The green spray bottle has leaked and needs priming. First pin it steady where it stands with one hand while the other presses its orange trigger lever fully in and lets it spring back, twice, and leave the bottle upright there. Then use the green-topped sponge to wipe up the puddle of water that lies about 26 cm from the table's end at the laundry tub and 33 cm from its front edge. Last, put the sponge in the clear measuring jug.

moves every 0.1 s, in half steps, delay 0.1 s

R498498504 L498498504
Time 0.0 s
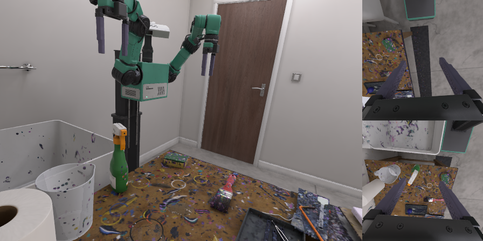C517 R448497415500600500552500585080e451460485 L536510497500600500552500585080e517468567

Le512508499
Le527520500
Le537530499
Le538534497
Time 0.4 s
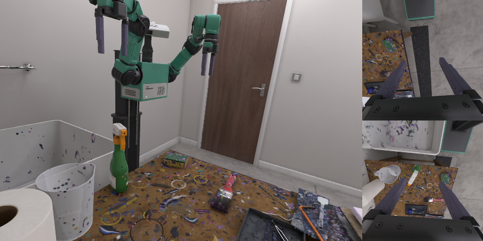C517 R448497415500600500552500585080e451460485 L536510497500600500552500585080e519470567

Le535536493
Le530538491
R500504500500502500500 L494502499497500501500e526536489
R504516493500506500500 L484506487492500503500e520526492
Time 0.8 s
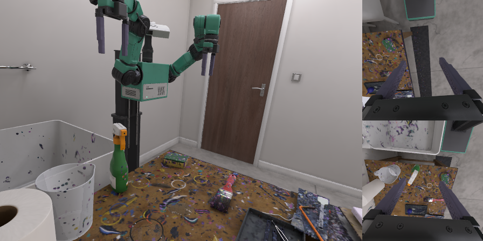C517 R448497415500600500552500585080e451460485 L536510497500600500552500585080e527478566

R510534481500514500500 L468514470485498508500
R518556466498524499500 L448524448475498514500
R523574456498530499500 L434528432468498517500
R524582449500530500500e523528460 L430530427467496519500
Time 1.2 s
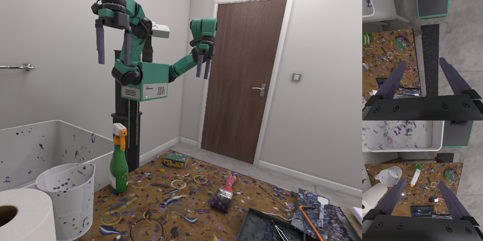C517 R451507409500600500563500578080e454462482 L528514488493599486550516585080e531483566

R524584449500532500500e519530456 L428530426466496518500
R523580451498532499500 L426528425464498517500
R520568458498528499500 L425528427463498519500e513526496
R515548472498520499500 L427528428463498519500e510524494
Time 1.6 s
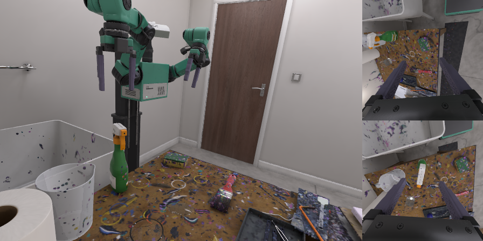C517 R457525398500600501579500561080e458469473 L512521471481591462545542579080e534488565

R507526486498510499500 L430526427463496519500e509530487
R502508496498504499500 L430526427463496519500e507534481
L430526427463498519500e503532477
L432526428463498519500e500534470
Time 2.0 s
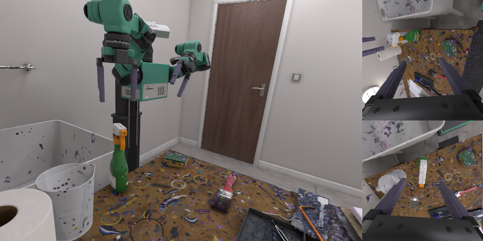C517 R458530394500600501584500555080e460473469 L497527455471574440535567566080e536494563

L435528425465496520500
L440528421464496517500
L445528419464496517500
R500498504 L449526421464498517500
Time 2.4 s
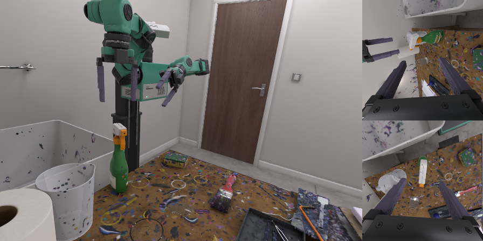C517 R458530394500600500583500555080e460473469 L484533438464552423523585547080e534501555

L457524435469498516500
L472518454476498512500
L485510472485498508500
L494504490
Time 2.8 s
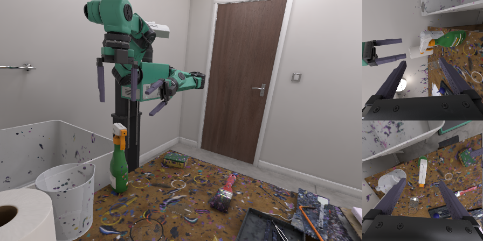C517 R458530394500600500583500555080e460473469 L476537425461534415514594531080e529520545

hold
L501500503498500499500
hold
hold
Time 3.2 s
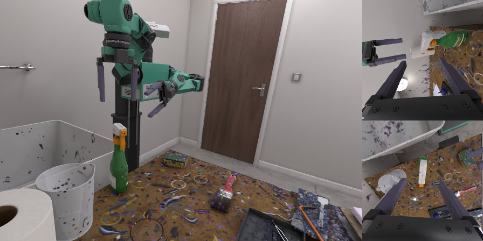C517 R458530394500600500583500555080e460473469 L476538424461531413513595528080e528524544

hold
hold
R499496506 L497496505
hold
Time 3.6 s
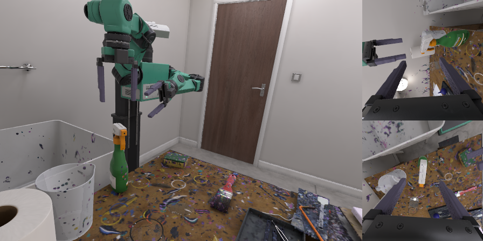C517 R458530394500600500583500555080e460473469 L476538424461531413513595528080e528524544

L499496506
hold
R498498504
hold
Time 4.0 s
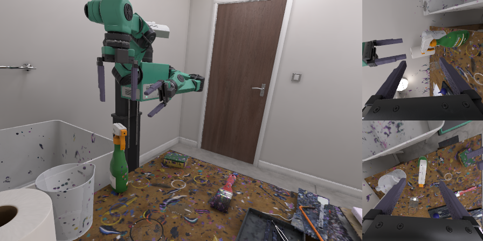C517 R458530395500600500583500555080e460472469 L476538424461531413513595528080e528524545

R498502504 L499504502
R500514504e501518498 L499514502e499514497
R500528504e501534498 L498528504e500528500
R499540502e501542498 L500540504e500540500
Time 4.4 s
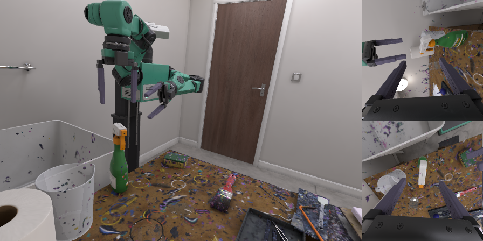C517 R458533395500600500583500555080e460474469 L476541424461531413513595528080e528526544

R499546502e501542498 L501546503e498546499
R500544504e501542498 L499544502e498544499
R500538504e501542498 L498538504e498538499
R498536504e501542498 L498536504e500536500
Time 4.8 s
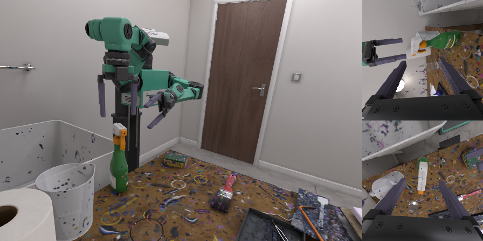C517 R458543395500600500583500555080e460482469 L476551424461531413513595528080e528535545

R498536504e499542497 L500538504e498538499
R499536502e499542497 L498538504e498538499
R499534502e499540497 L498534504e498536499
R499534502e499540497 L499534502e498534499
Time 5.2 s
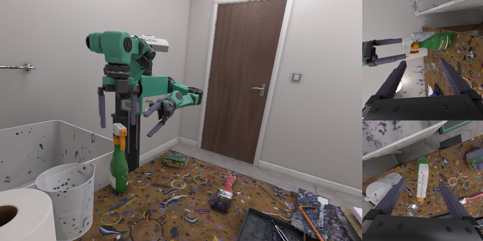C517 R458551395500600500583500555080e460491469 L476559424461531413513595528080e528544545

R500534504e499540497 L501534503e500534500
R500536504e501542498 L500536504e500538500
R500536504e501542498 L498536504e500538500
R499534502e499542497 L499534502e499536497
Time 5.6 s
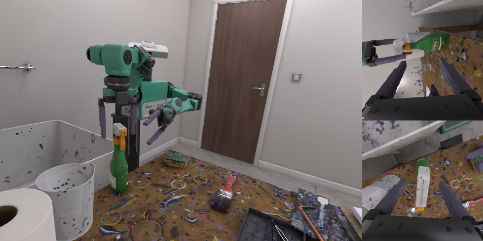C517 R458559395500600500583500555080e460499469 L476567424461531413513595528080e528552545

R499526502e496540498 L499526502e501528498
R498514504e496528498 L498514504e501516498
hold
L500498504
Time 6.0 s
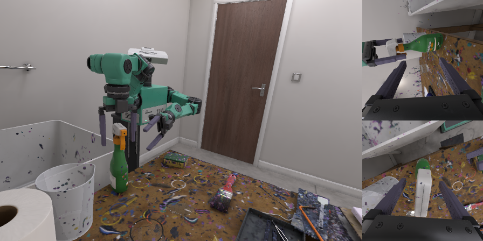C517 R458564395500600500583500555080e460507469 L476572424461531413513595528080e528558544

hold
hold
hold
R500502500500500500476
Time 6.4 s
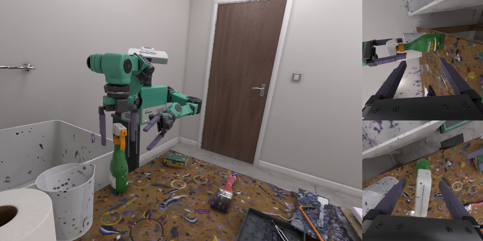C517 R458564395500600500583500555080e460507469 L476572424461531413513595528080e528558545

R501502498500502500460
R503500499498502499460
R502498501497500501479
hold
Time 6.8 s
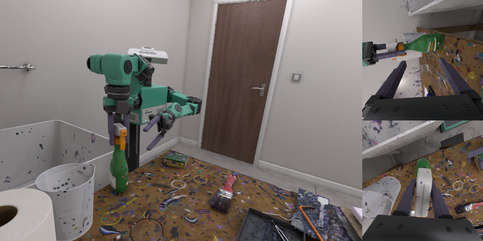C517 R459565394500600500584500554032e460507469 L476572424461531413513595528080e528558545

R499498502
R499498502500496500500
R499496502500488500500
R498494504500478500500
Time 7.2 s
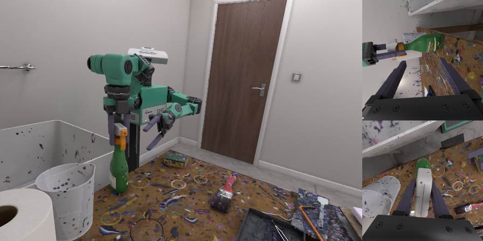C517 R459565394500600500582500557033e460507469 L476572424461531413513595528080e528558545

R500492504500470500500
R501490507500466500500
R501490507498464499500
R500490509498464499500
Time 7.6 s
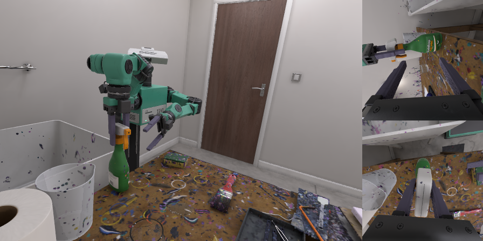C517 R459564394500600500567500574033e459507469 L476573424461531413513595528080e528558545

R502490510500464500500e487492500
R503492508500464500500e487492500
R503490508498464499500e490494502
R502492510500464500500e492496503
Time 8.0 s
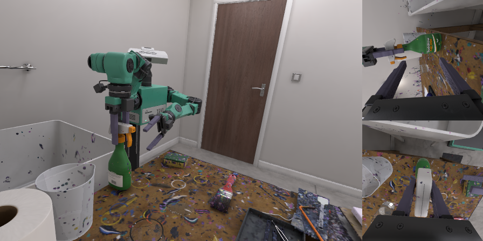C517 R459564395500600500545500590033e457504470 L476572424461531413513595528080e528558545

R502492513500464500500e490496502
R503494511500464500500e490494502
R502494510500466500500
R502494510500466500500
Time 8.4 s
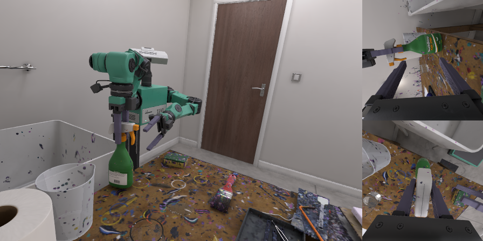C517 R460563397500600500519500598033e455503471 L476572424461531413513595528080e528558545

R502496510498464499500
R502494510498464499500
R502492513500464500500
R503494511500464500500
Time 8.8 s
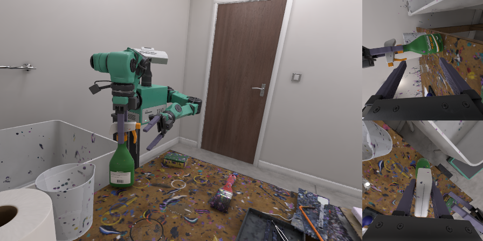C517 R461563398500600500492500600033e453501473 L476573424461531413513595528080e528558545

R502494510500464500500
R502494510500464500500
R502494510500464500500e485496499
R503494511500464500500e483496498
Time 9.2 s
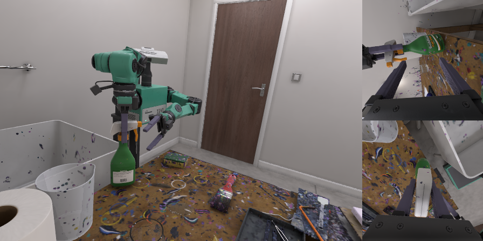C517 R461563399500600500465500594033e452500473 L476573424461531413513595528080e528558545

R502494510498464499500e488496501
R502494510498464499500e499498502
R502494510500466500500e506502501 L499498502
R503496508500470500500e505502498 L494502490
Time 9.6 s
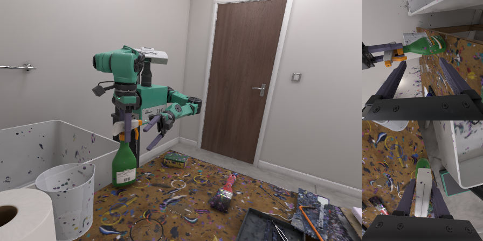C517 R462563400500600500443501582033e449499474 L476573424461531413513595528080e528558545

R502498505500476500500 L490508477
R499502506500484500500 L484510469
R499506506 L487508473
R501504507500498500500e511504501 L491502486
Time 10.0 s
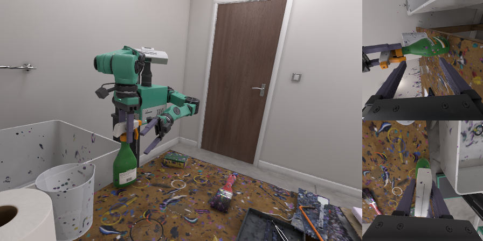C517 R462564401500600500429500571033e450499475 L474574419461531414513595529080e524558541

R501500507
hold
hold
R500500504 L494498495
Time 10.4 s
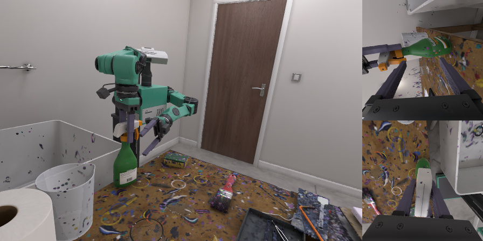C517 R462565402500600500428500570033e451499475 L473575417461531413513595528080e522558539

R501500507 L489498487
R502500510 L484496478
R502500510 L483496476
R503500511 L484496478
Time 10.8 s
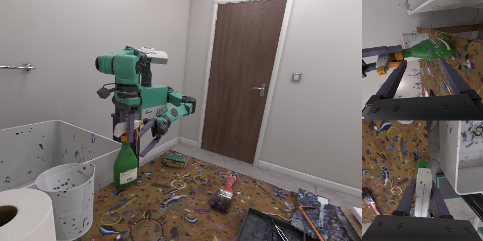C517 R462565402500600499429500570033e451499476 L471575413461531414513595528079e519557536

L488494480
R503500515 L493494487
hold
hold
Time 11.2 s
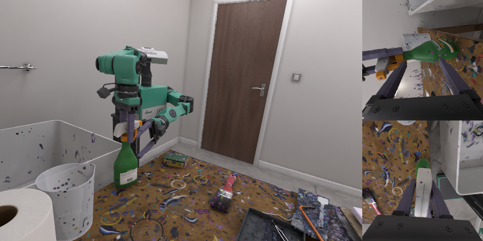C517 R463565402500600498429501570033e451498476 L469575410460530413513595527079e515556534

hold
L496498495
R503500520 Le486480488
L496498498
